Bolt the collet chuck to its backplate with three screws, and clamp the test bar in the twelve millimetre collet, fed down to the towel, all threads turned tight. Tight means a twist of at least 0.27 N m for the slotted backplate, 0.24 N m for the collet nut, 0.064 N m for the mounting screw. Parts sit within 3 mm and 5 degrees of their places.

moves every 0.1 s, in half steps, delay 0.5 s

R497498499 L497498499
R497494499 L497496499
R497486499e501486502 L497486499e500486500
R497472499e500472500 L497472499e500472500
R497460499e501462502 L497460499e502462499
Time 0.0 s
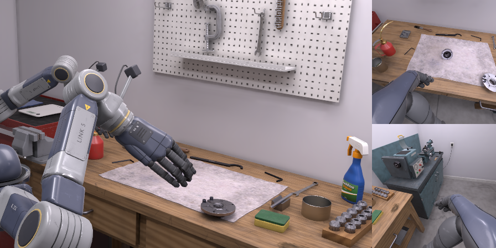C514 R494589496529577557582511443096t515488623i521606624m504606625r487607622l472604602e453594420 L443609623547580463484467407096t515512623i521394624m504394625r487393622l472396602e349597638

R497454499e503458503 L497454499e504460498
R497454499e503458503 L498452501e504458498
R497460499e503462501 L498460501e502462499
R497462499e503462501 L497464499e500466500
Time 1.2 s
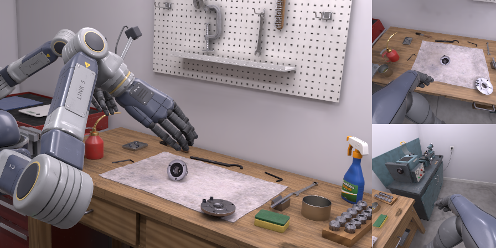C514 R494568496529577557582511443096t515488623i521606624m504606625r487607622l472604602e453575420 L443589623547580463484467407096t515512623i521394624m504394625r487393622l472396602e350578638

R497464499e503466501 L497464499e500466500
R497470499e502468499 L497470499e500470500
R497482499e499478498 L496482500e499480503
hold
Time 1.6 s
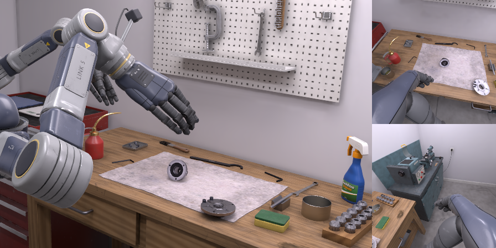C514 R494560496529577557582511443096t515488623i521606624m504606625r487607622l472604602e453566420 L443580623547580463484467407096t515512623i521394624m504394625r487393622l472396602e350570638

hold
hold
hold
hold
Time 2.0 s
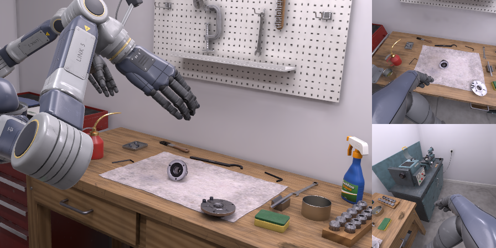C514 R494553495529577557582511443096t515488623i521606624m504606625r487607622l472604602e453559420 L443573623547580463484467407096t515512623i521394624m504394625r487393622l472396602e350563638

L499498498
L504500494497502497500
L511502485491502493500
L519504473485504489500
L528504463479506485500e513524501
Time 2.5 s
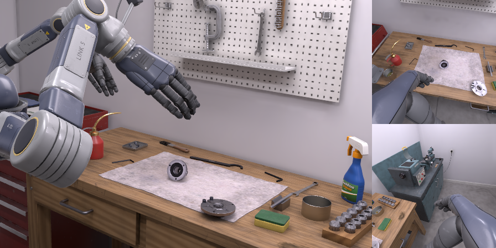C514 R494553496529577557582511443096t515488623i521606624m504606625r487607622l472604602e453558420 L443573623547580463484467407096t515512623i521394624m504394625r487393622l472396602e349562638

L538504450471508482500e512530502
L542502438463508478500e518540501
L545496430455508475500e519548499
L547490420447508472500e520556496
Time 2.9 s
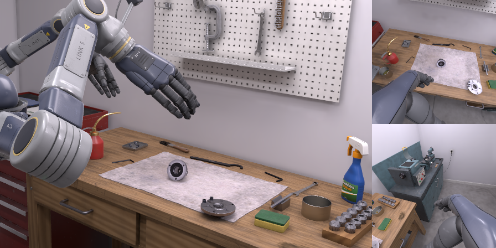C514 R494553495529577557582511443096t515488623i521606624m504606625r487607622l472604602e453558420 L445574621549577459482463409096t515512623i521394624m504394625r487393622l472396602e350563638

L545482415437508472500e527568491
L543470414429506473500e532572487
L538458418420504474500e529576482
L532450424412504475500e528582473
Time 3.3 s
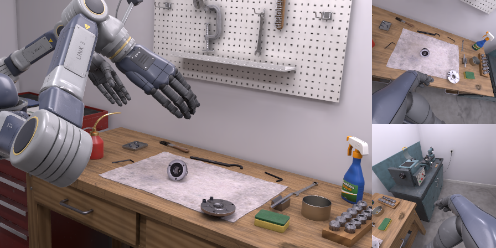C514 R494553495529577557582511443096t515488623i521606624m504606625r487607622l472604602e453558420 L456573606557552436468443425096t515512623i521394624m504394625r487393622l472396602e354573638

L526444437406504480500e528584467
L521442457397502486500e525588460
L518446480390500491500e522590452
L517458504386500497500e517586446
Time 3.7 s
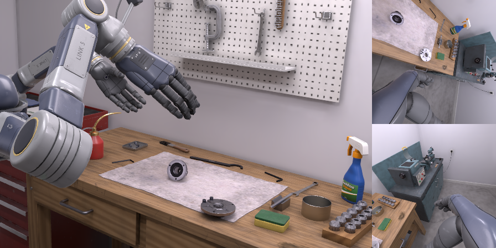C514 R494553495529577557582511443096t515488623i521606624m504606625r487607622l472604602e453558420 L465567588560508420453423457096t515512623i521394624m504394625r487393622l472396602e359584637

L519472520379504506500e516576444
L527486528373510517500e520558449
L537502526367518528500e527536459
L548518517368528536500e532516472
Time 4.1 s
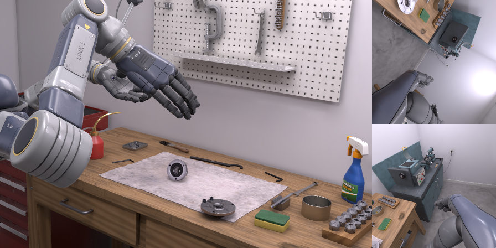C514 R494553495529577557582511443096t515488623i521606624m504606625r487607622l472604602e453558420 L472552577555444438442421520096t515512623i521394624m504394625r487393622l472396602e365602630

L555536503376532540500
L559554491382530544500
L560570478388526548500
L558586463396522551500
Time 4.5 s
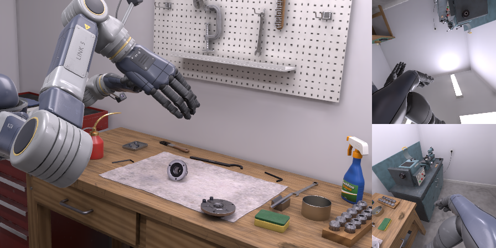C514 R494553495529577557582511443096t515488623i521606624m504606625r487607622l472604602e453558420 L478546584561421505449466579096t515512623i521394624m504394625r487393622l472396602e369617619

L551600451401516553500
L542610440409510557500e543492474
L532614429420506558500e544484476
L517610424433500559500e543484474
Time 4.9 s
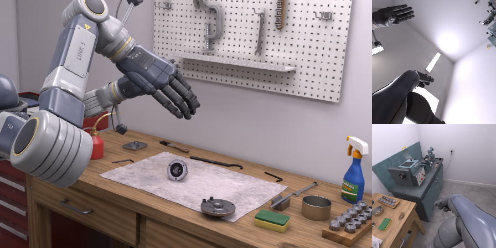C514 R494553495529577557582511443096t515488623i521606624m504606625r487607622l472604602e453558420 L494561585588480544468545583096t515512623i521394624m504394625r487393622l472396602e378617614

L501604424445496557500e541486473
L491594426456494552500e536488472
L484582433468494548500e534488471
L478570440476494542500e530488473
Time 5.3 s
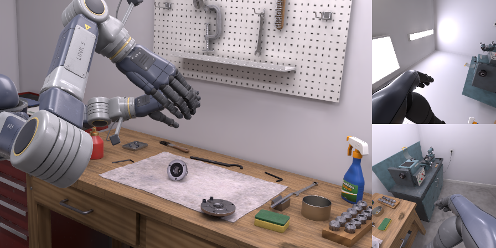C514 R494553495529577557582511443096t515488623i521606624m504606625r487607622l472604602e453558420 L504584573587539530451573547096t515512623i521394624m504394625r487393622l472396602e386616609

L477558449483494537500e525490477
L476546458489496531500e521492478
L478534466492496523500e517494482
L481526475494496517500e512494487
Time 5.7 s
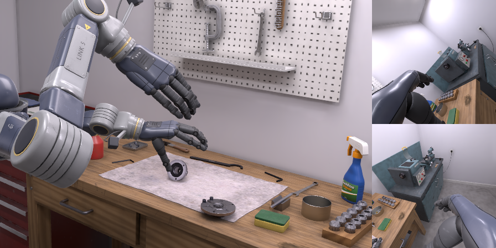C514 R494553495529577557582511443096t515488623i521606624m504606625r487607622l472604602e453558420 L504608556561579508421559518096t515512623i521394624m504394625r487393622l472396602e394614603

L484516483496498512500
L491506493
L496500500499500503500
hold
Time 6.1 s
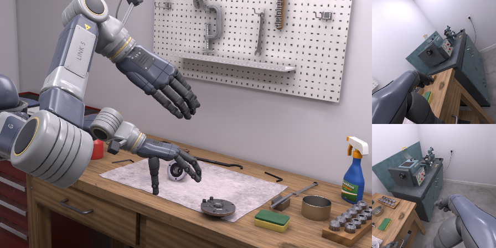C514 R494553495529577557582511443096t515488623i521606624m504606625r487607622l472604602e453558420 L498622544536593500407536507096t515512623i521394624m504394625r487393622l472396602e401612597

hold
L497498499
hold
Li501500500r500507501l500501501
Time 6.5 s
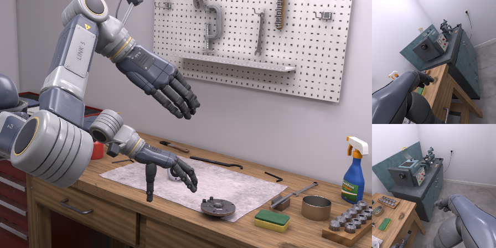C514 R494553495529577557582511443096t515488623i521606624m504606625r487607622l472604602e453558420 L496625541531595498405531506096t515512623i521394624m504394625r487393622l472396602e402611596

Li502500500m501500500r500533498l502518507
Lm502500500r502561474l505549500
Li502500500r502553453l507562474
Lr504528453l505542452
Lr502506474l503514463
Lr500501492l500498483
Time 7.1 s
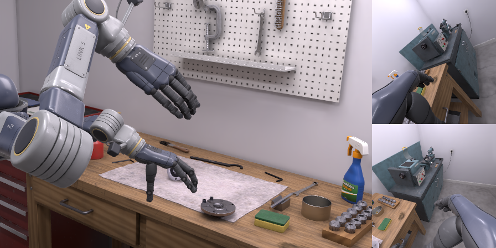C514 R494553495529577557582511443096t515488623i521606624m504606625r487607622l472604602e453558420 L496625541530595498405530506096t515512623i521394624m504394625r487395622l472396602e402611595

Lr500500495l500499494
B502499501
B508498505
B517495511
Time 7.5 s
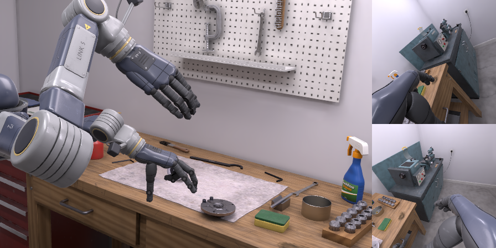C514 R494553495529577557582511443096t515488623i521606624m504606625r487607622l472604602e453558420 L496625541530595498405530506096t515512623i524395624m506394625r490459578l478462579e402611595

B526492517
B535490523
B542489527
B548487530
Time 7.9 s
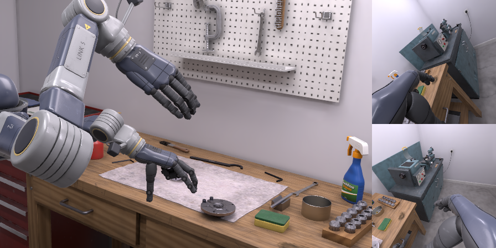C514 R494553495529577557582511444096t515488623i521606624m504606625r487607622l472604602e453558420 L496625541531595498405531506096t515512623i524395624m506394625r490460567l478461560e402611596

B551486533
B553486535
B554486535
B552486533
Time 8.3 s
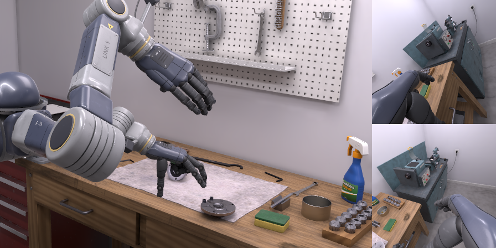C514 R505552505527576559585511448096t515488623i521606624m504606625r487607622l472604602e468558429 L504624551531595500405531501096t515512623i524395624m506394625r490460566l478461560e408611601

B549487531
B544488529
B538489525
B530491520
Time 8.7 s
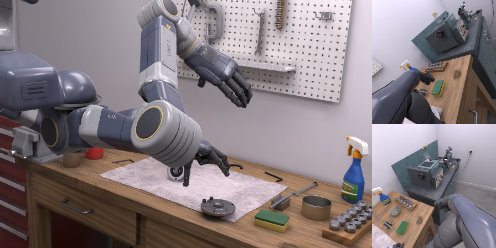C514 R527553529520577561589511456096t515488623i521606624m504606625r487607622l472604602e497558449 L522625575530595503405530491096t515512623i524395624m506394625r490460566l478461560e420611615

B522494514
B512497508
hold
hold
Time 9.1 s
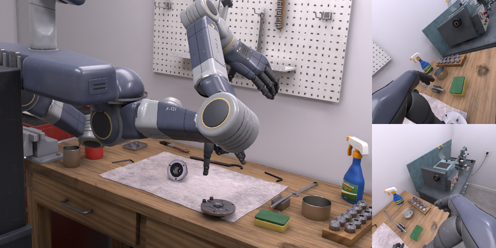C514 R545553555514577562593511465096t515488623i521606624m504606625r487607622l472604602e523558471 L536625599530595505406530482096t515512623i524395624m506394625r490460566l478461560e430611628

hold
hold
hold
hold
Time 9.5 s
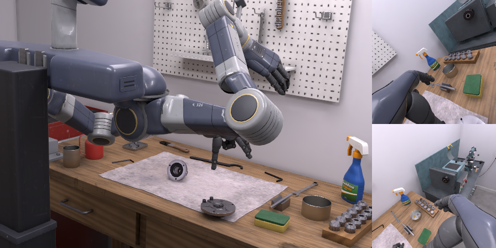C514 R553553567511577563595511470096t515488623i521606624m504606625r487607622l472604602e534558482 L541625611529595507407530478096t515512623i524395624m506394625r490460566l478461560e435611635

hold
hold
hold
hold
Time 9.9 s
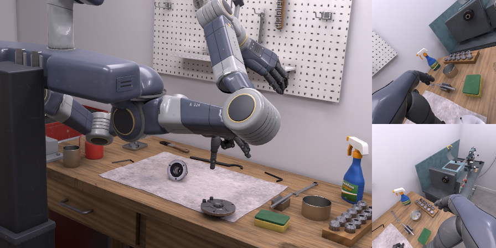C514 R552553566512577563595511470096t515488623i521606624m504606625r487607622l472604602e534558482 L540624610530595507407531478096t515512623i524395624m506394625r490460566l478461560e435611635

R500492504498496496500 L498506501499500503500t500494501i500510501m500507500
R504488509497492493500 L500514500499502507500t500488501i500515501m500512500
R509490516497486488500 L500522500497504514500t500488501i500513500m500512500
R513496523497480482500 L503532501496504521500t500487500i500511500m500512500
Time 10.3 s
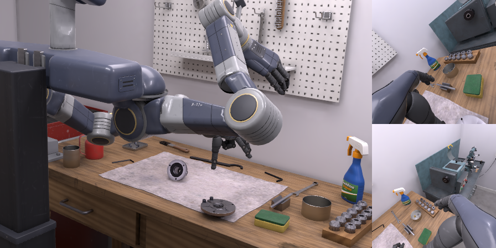C514 R552553566511577563595511470096t515488623i521606624m504606625r487607622l472604602e535558482 L541625611530595507407530478096t515512623i524395624m506394625r490460566l478461560e435611635

R518514529495474478500 L504544500495504526500t500488500i500512500m500512500
R522532534493472477500 L504552498494506528500t500488500i500505500m500512500
R525544535493472477500 L504552500495506530500t500495500i500505500m500505500
R523548536495472476500 L503552501495506530500t500496500m500504500
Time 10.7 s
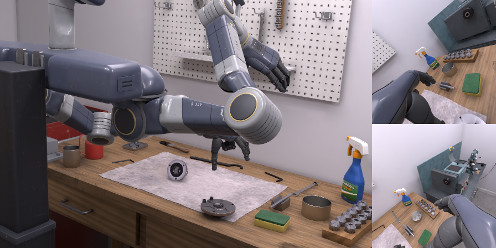C514 R553551568512577563596507474096t515488623i521606624m504606625r487607622l472604602e535558483 L541627610526596506406526479083t515503624i524407626m506403625r490460566l478461560e436610635

R521548537495472476500e498566494 L503548501496504528500t500497500
R523548536494472474500e493562494 L503538501496504521500t501484498i499508499m500509498r500499498l501499498
R523548536494472474500e492562497 L500526500497504514500t500496500i500502500m500502500r500499499l501500500
R523548536495472476500e491562499 L497516499497502510500t500503500i500498500m501499500
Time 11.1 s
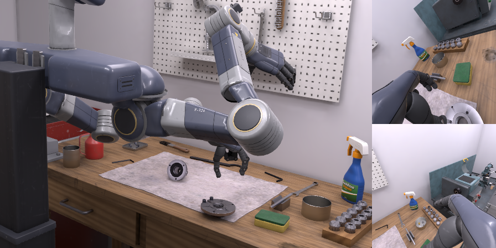C514 R558555574512578562599492491096t515488623i521606624m504606625r487607622l472604602e537565484 L541636610508600502402509481057t515490624i524418625m506416625r490460566l478461560e440608633

R523548536495472476500e489560505 L497506499r500500501l500500501
R523550536495474476500e489556505 Lm500498500
R523550536495474476500e490550506
R525548535495472476500e490542508
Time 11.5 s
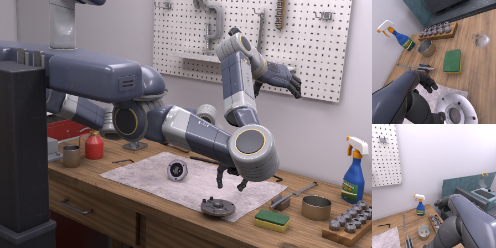C514 R564566582512579560596475513096t515488623i521606624m504606625r487607622l472604602e537579483 L542647611487599498402487485045t515483624i524423625m506422625r490460566l479461559e447604627

R526548537495472476500e493534509
R526550537495472476500e496528512
R525548535495472476500e500518511
R524546533495472476500e505508511
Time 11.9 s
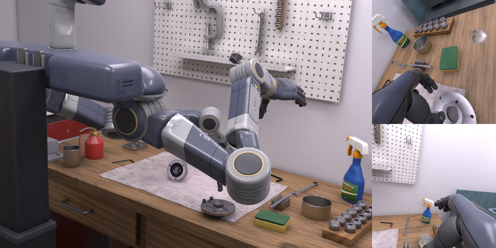C514 R571579591514579559583458537096t515488623i521606624m504606625r487607622l472604602e534593485 L542649610483598497402483486049t515485624i524421625m506421625r490460566l479461560e448603625

R522544532495474478500e509504516
R520540528496478480500e509506518
R515528520498484484500e507506517
R507516512498490490500
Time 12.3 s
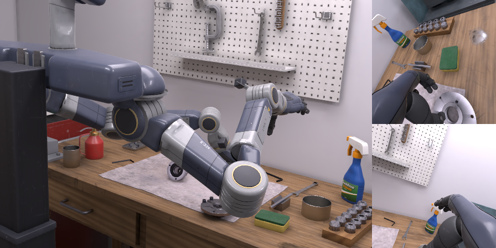C514 R576589599515579559566448554096t515488623i521606624m504606625r487607622l472604602e533598486 L542649611483599497402483486049t515485624i524421625m506421625r490460566l479461560e448603626

R500506506
R496500502
hold
hold
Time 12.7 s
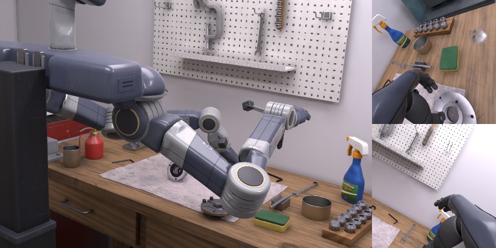C514 R582599606516579559545441567096t515488623i521606624m504606625r487607622l472604602e535599489 L542649611483599497402483486049t515485624i524421625m506421625r490460566l479461560e448603626

hold
hold
R494496500 L494498500
R491496499
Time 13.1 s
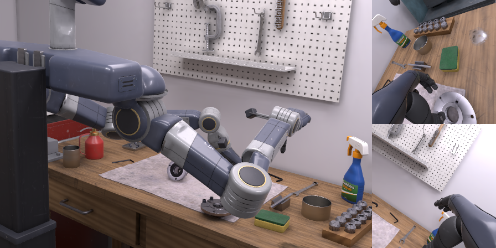C514 R583601608517579559539440569096t515488623i521606624m504606625r487607622l472604602e535600491 L542649611483599497402483486049t515485624i524421625m506421625r490460566l479461560e448603626

hold
R496498500
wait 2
L497510499
L499524498
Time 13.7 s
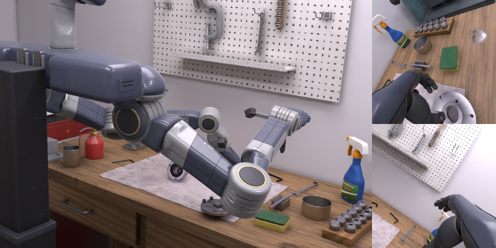C514 R583601608517579559539440569096t515488623i521606624m504606625r487607622l472604602e535600491 L542649611483599497402483486049t515485624i524421625m506421625r490460566l479461560e448603626

L499540498
L499552498
L499552498
L497544499502500499500
L496528502
L497516499500500500500
